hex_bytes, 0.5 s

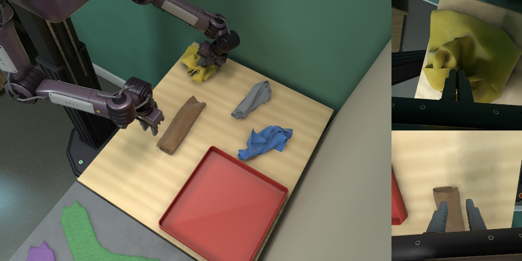R -132 1025 569, 8 100 -5, -84 9 53, 30. L 44 1123 938, -45 86 23, 84 50 -21, 3. Base. Camera 1957, 2 88 48, 100 -2 0

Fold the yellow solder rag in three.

800800800800800800BAD7F67DD7997A8809811FFF800800800
